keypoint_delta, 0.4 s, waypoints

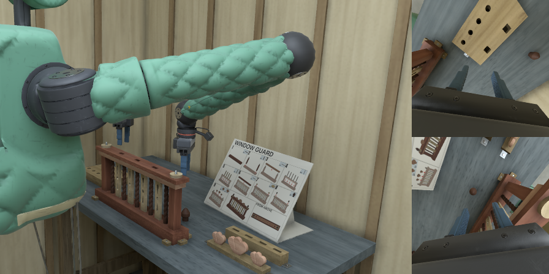R -53 455 1441, 0 100 -1, -13 -1 -99, 53. L -357 467 1870, 0 100 -1, 33 1 94, 53. Base. Camera 666, 1 22 97, 100 -5 0

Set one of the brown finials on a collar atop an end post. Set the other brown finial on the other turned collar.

R506618527489498505514500504 L517573632479500505523501497 B500500500
